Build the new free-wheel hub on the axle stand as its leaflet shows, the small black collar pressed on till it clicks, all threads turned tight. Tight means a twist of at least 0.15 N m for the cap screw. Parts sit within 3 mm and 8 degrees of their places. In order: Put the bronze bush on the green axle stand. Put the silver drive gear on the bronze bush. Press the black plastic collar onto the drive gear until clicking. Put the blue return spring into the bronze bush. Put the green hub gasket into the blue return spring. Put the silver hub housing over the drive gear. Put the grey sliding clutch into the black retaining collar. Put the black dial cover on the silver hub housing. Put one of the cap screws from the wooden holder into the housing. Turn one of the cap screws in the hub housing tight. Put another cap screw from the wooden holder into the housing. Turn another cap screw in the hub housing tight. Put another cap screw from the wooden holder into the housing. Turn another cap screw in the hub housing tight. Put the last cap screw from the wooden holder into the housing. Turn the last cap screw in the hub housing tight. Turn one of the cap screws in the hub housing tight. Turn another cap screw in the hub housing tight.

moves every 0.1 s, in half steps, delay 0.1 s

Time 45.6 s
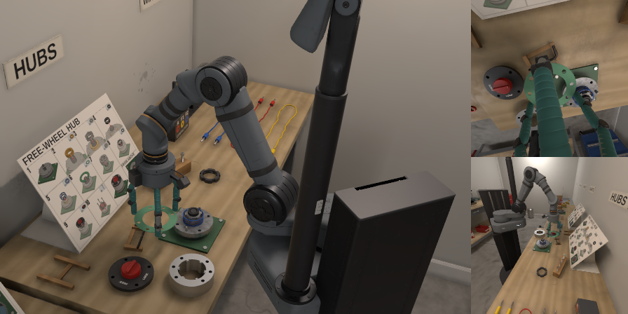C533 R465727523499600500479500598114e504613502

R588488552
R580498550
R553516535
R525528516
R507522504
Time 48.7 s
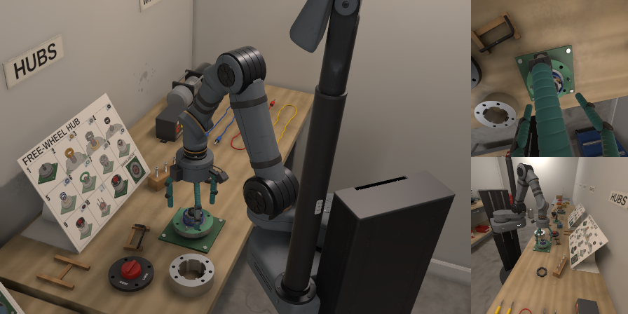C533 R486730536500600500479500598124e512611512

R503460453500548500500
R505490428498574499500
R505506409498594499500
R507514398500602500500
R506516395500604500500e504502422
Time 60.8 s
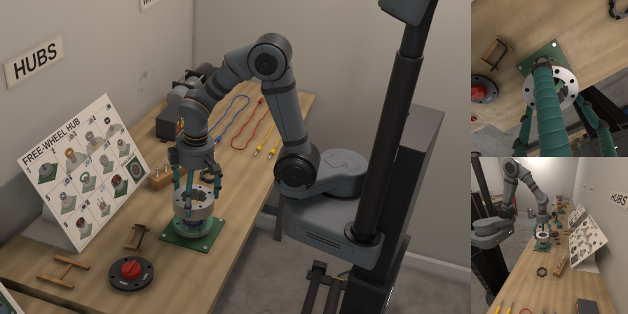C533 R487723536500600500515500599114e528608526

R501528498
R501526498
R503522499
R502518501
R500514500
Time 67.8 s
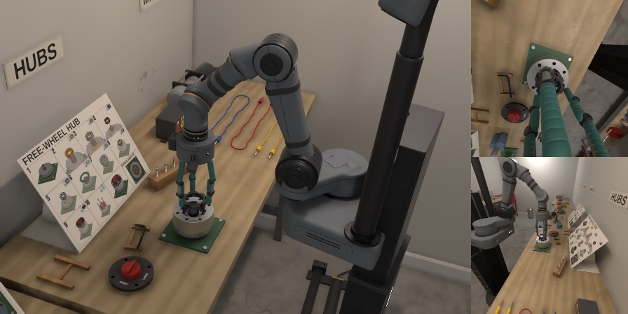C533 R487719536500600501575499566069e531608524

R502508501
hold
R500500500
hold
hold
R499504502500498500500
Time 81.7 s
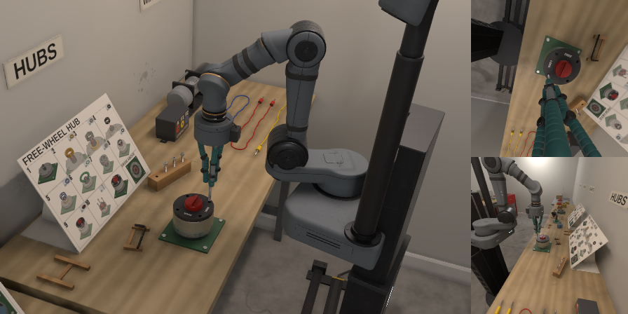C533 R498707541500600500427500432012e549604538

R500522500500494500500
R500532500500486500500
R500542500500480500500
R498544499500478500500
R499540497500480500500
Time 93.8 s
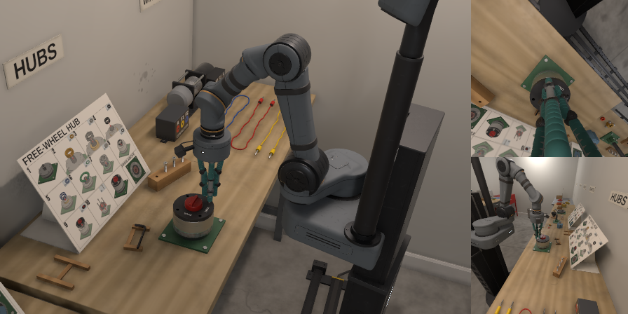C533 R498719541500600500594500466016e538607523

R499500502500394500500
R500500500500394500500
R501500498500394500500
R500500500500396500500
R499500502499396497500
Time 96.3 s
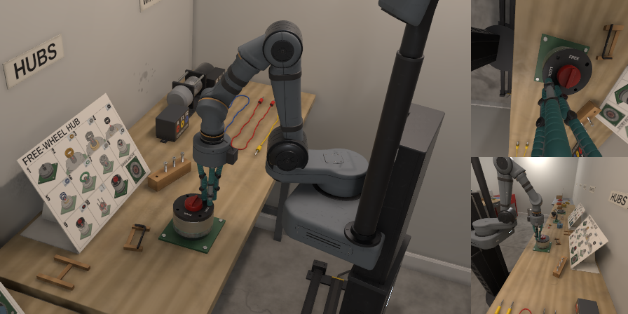C533 R498723541500600501419500442014e536605538

R501500498500580500500
R501500498500598500500
R501500498500606500500
R501500498500606500500
R501500498500606500500
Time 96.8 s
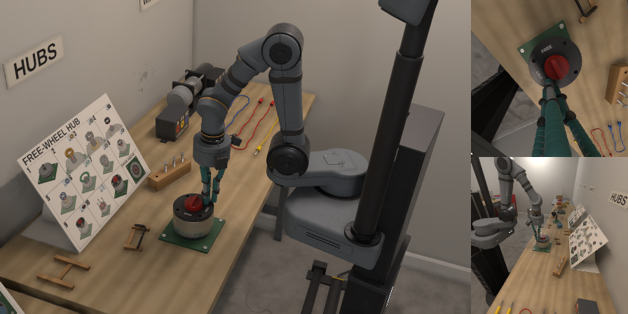C533 R497723541500600501402500519012e536605534

R501500498499606502500
R501500498499604502500
R501500498500604500500
R501500498498606499500
R501500498499606502500e499504483
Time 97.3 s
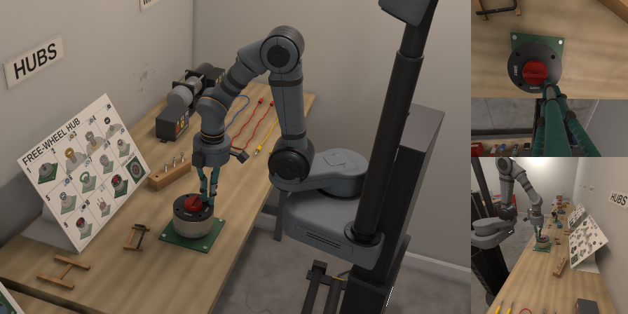C533 R497723541500600501460499592012e535605531

R501500498499606502500
R501500498500604500500
R501500498500606500500
R501500498500606500500
R501500498500606500500
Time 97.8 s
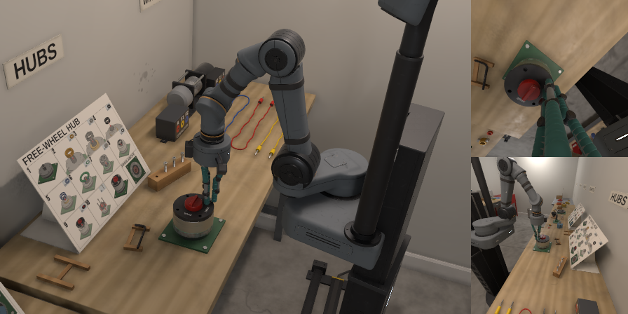C533 R497723541500600500563500578012e535606527

R501500498500606500500
R501500498499604502500
R501500498499604502500
R501500498500606500500
R501500498500606500500
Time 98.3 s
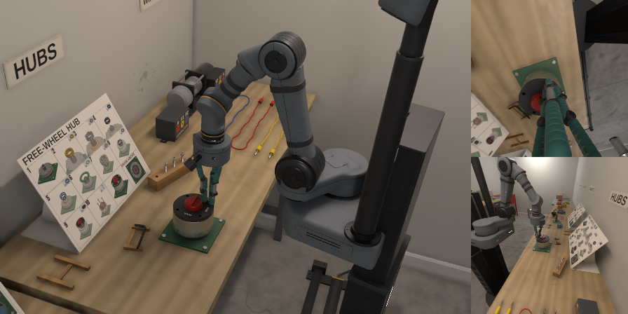C533 R497723541500600500600500501012e535607525

R501500498500606500500
R501500498500606500500
R501500498500604500500
R501500498500590500500
R501500498500564500500
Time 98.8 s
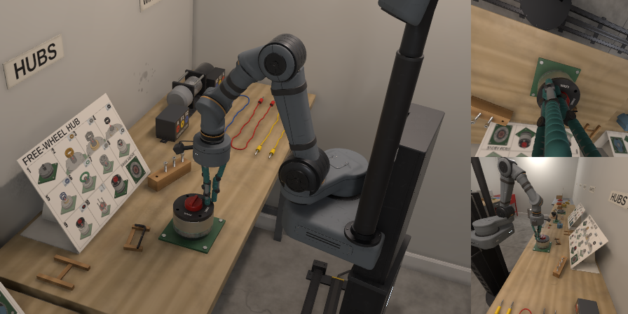C533 R497723541500600500558500418012e535607524

R501500498500538500500
R501500498500516500500
hold
hold
R501500498500498500510
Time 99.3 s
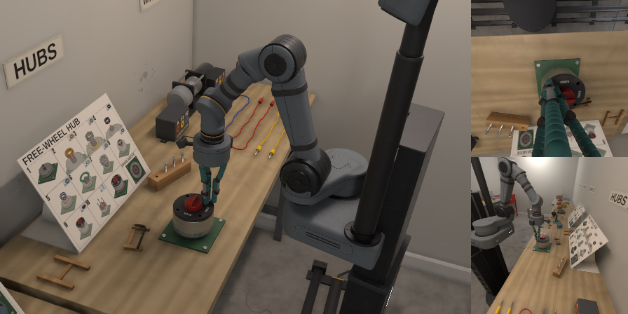C533 R497723541500600500536500407012e535608523

R501500498500498500505
hold
hold
R499498502500496500500
R499484502500484500500
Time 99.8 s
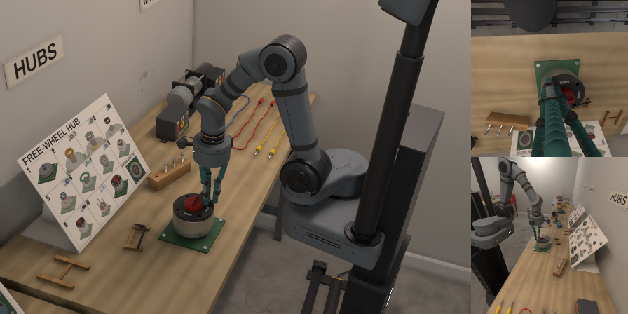C533 R498723541500600500537500407017e535608523

R500472500500464500500
R500480500500434500500
R500494500500408500500
R500500500498398499500
R500500500498396499500
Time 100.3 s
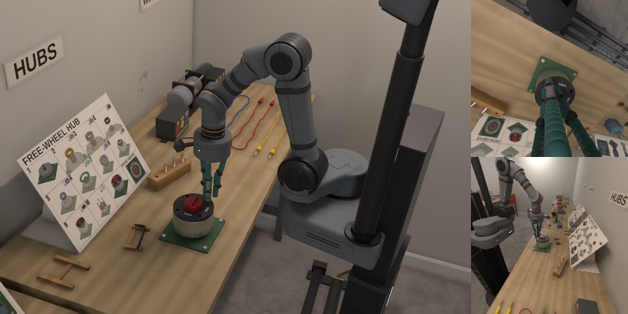C533 R498719541500600500586500449017e538606523

R500500500500394500500e499502502
R500500500500394500500
R500500500500394500500
R499500502500396500500
R499500502500394500500
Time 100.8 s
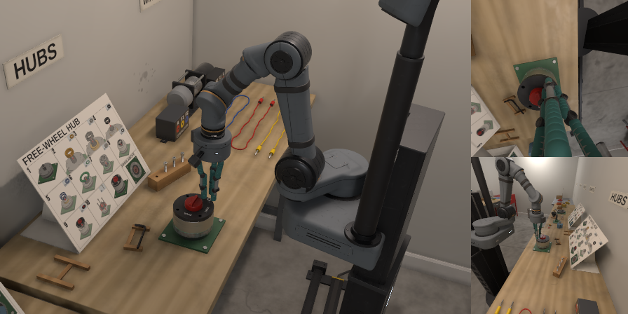C533 R498719541500600500594500534017e538606524

R500500500500394500500
R501502498501394498500
R500500500501396498500
R500500500498396499500
R500500500498396499500
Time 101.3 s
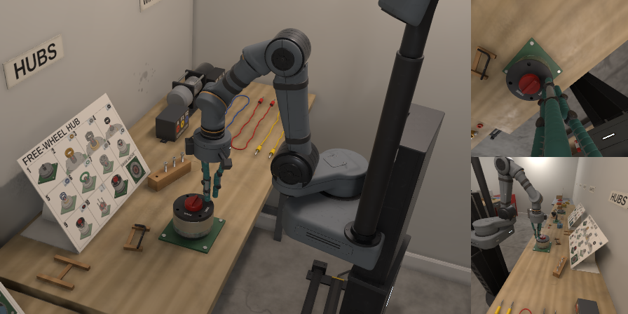C533 R497719541500600501524499597017e538605527

R500500500500394500500e500500507
R500500500500394500500
R500500500500396500500
R499500502500394500500
R499500502498394499500
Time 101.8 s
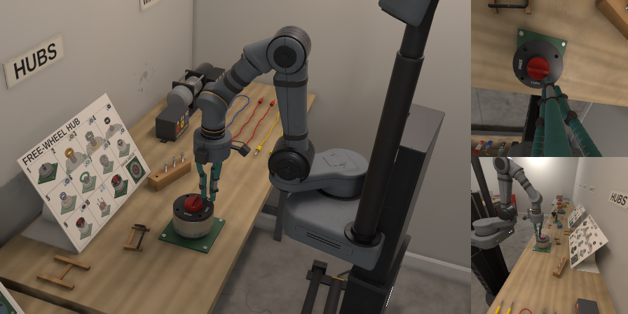C533 R497719541499600500426499567017e539605530

R500500500499396497500
R501500498501396498500
R500500500500394500500e503500511
R500500500500394500500
R500502500500400500500
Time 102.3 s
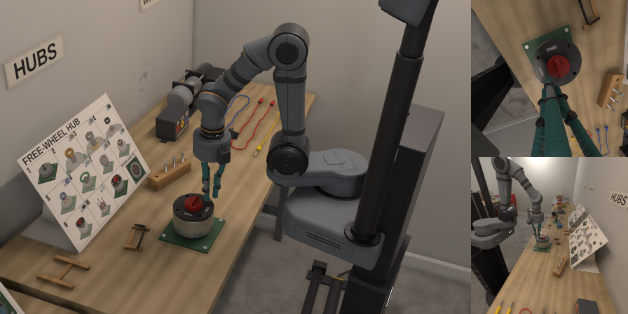C533 R497719541500600500401500485017e539604534

R500514500498422499500
R500526500498450499500
R500520500500476500500
R500508500500494500490
R500500500499516502500
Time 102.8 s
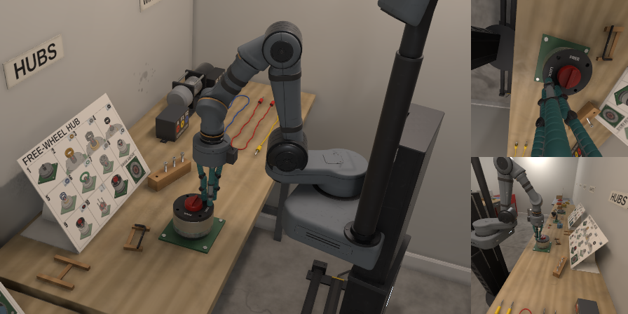C533 R497723541500600500421501438017e536605537

R500498500499538502500
R500498500500566500500
R501498498500592500500
R501498498500604500500
R501498498500606500500
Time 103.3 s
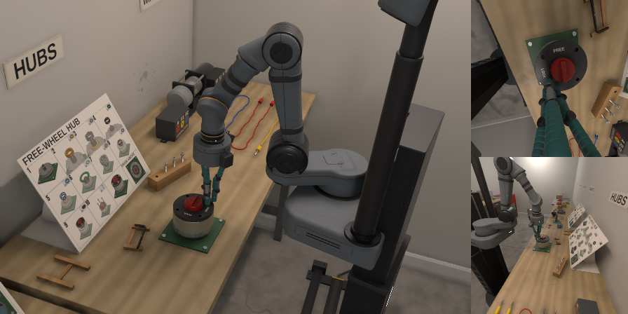C533 R497723541500600500400500499012e536605535

R501498498500604500500
R501498498500604500500
R501498498500606500500
R501498498500606500500e497502479
R501498498500606500500
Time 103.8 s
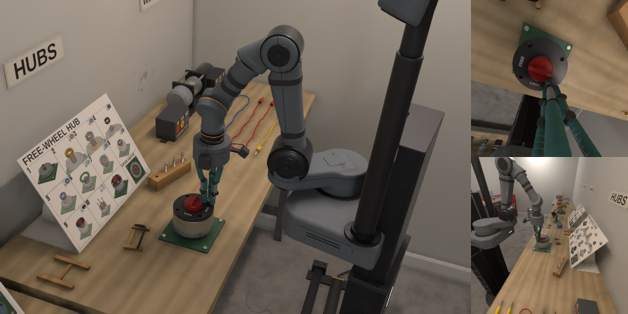C533 R497723541500600500436500577012e536605532

R501498498500606500500
R501498498499606502500
R501498498499604502500
R501498498500604500500
R501500498500606500500
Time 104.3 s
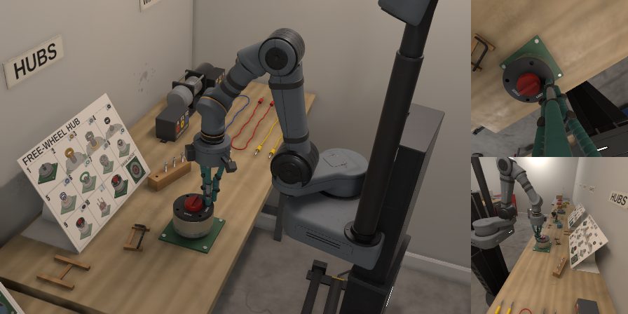C533 R497723541500600500527500596012e535606528

R501500498500606500500
R501500498500606500500
R501500498500606500500
R501500498500606500500
R501500498500606500500
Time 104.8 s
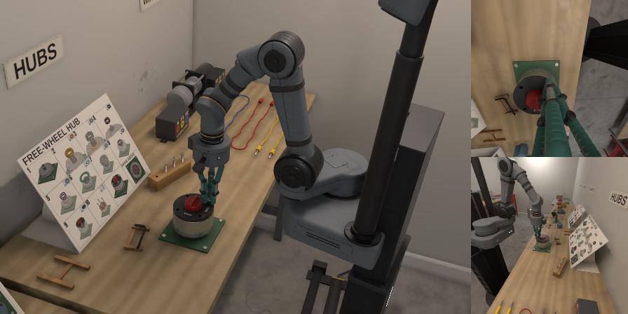C533 R497723541500600500595500530012e535607526

R501500498499604502500
R501500498500604500500
R501500498500606500500
R501500498500606500500
R501500498500602500500
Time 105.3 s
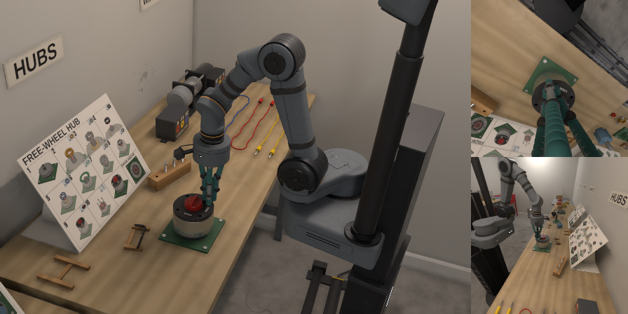C533 R497724541500600500578500438012e535607525

R501500498500578500500
R501500498500550500500
R501500498500526500500
hold
hold
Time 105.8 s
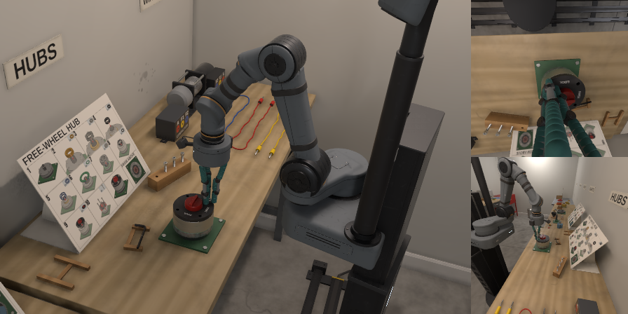C533 R497724541500600500536500407012e535608524

R501498498500498500510
R501498498500498500505
hold
hold
R499498502500496500500
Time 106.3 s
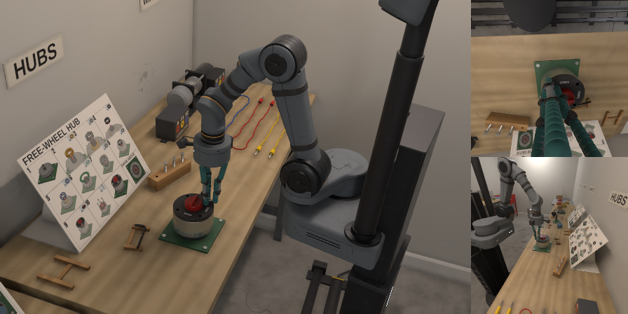C533 R498723541500600500536500407017e535608523

R499484502500484500500
R499470502500464500500
R500476500500434500500
R500492500500408500500
R500500500501398498500
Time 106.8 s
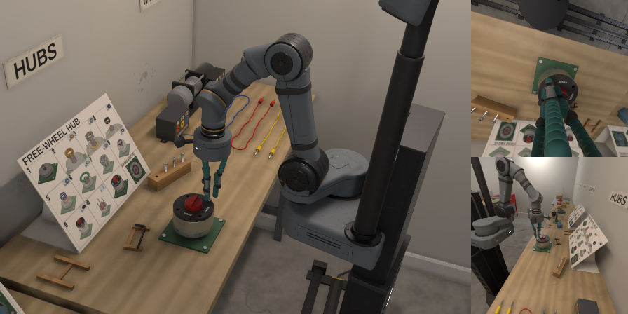C533 R498719541500600500567500426017e538606523

R500500500501396498500e497502501
R500500500498396499500
R501500498498394499500
R499502502500394500500
R499500502500394500500
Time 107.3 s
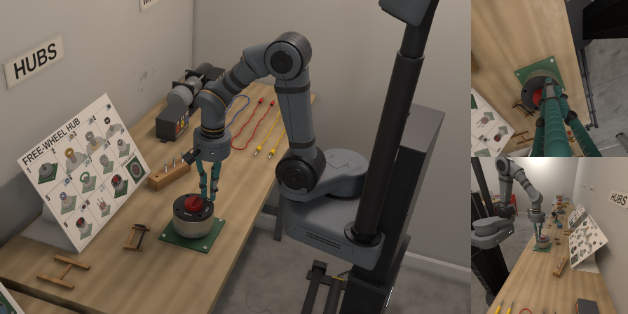C533 R497719541500600500599500514017e538606524

R500500500500394500500
R500500500500394500500
R500500500498396499500
R500500500498396499500
R500500500500394500500
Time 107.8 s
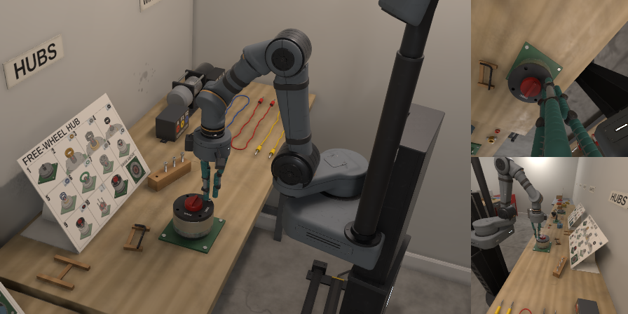C533 R497719541500600500543500590017e538605526

R500500500500394500500e501500506
R500500500500394500500
R501500498501396498500
R500500500501396498500
R499500502498394499500
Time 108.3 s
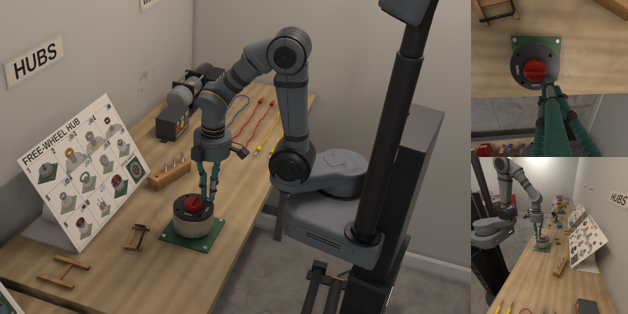C533 R498719541500600501449499586017e539605529

R499500502498394499500
R500500500500394500500
R500500500500394500500
R500500500500396500500e502500513
R500500500500396500500
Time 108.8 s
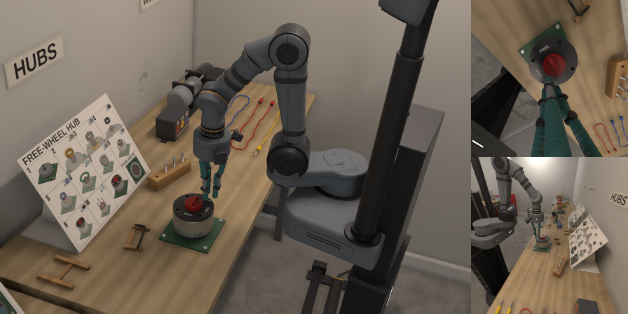C533 R497719541500600500400500496017e540604534

R500502500500400500500
R500514500500422500500
R500526500498450499500
R500520500498474499500
R500508500500494500483
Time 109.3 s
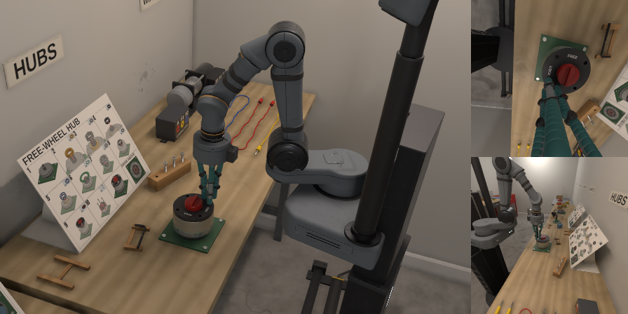C533 R497722541500600500420500439017e537605537

R500500500502516501500
R500498500500538500500
R500498500500570500500
R500498500500596500500
R500498500500610500500
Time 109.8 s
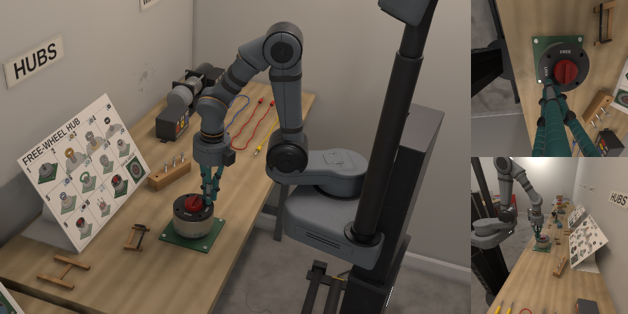C533 R497723541500600500404500472011e536605536

R500498500500612500500e499502476
R500498500500612500500
R500498500502612501500
R500498500502612501500
R500498500499612502500
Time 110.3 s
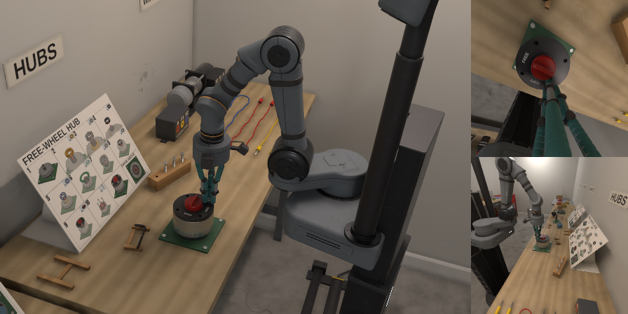C533 R497723541500600500427500568010e536605531

R500498500499612502500
R500498500500612500500
R500498500500612500500
R501498498500612500500
R501498498502612501500
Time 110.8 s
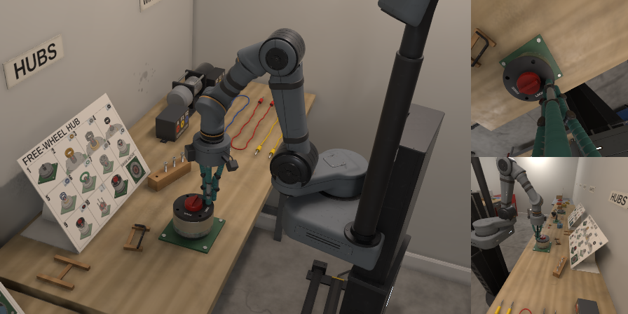C533 R497723541500600500523500597010e535606528

R501498498502612501500
R500498500500610500500
R500498500499610502500
R501498498499612502500
R501498498500612500500
